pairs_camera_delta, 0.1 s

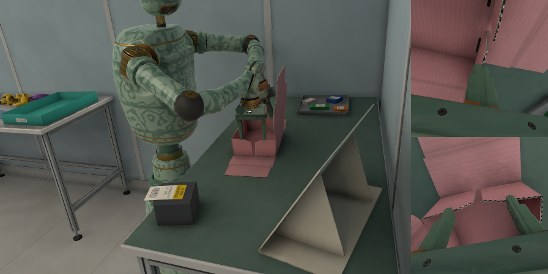R 180 -2 1298, 12 92 37, -94 -1 34, 75. L 291 -100 1498, 40 88 26, 32 -40 86, 0. Base. Camera 595, -12 -92 -38

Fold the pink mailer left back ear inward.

R: position x=+0 y=+7 z=+2 rotation rx=+0.2 ry=-0.1 rz=+0.3 grip=+1 | L: position x=+1 y=-3 z=+2 rotation rx=+0.4 ry=-0.4 rz=+0.7 grip=+1 | base forward=+0 left=+0 turn_left=+0.0
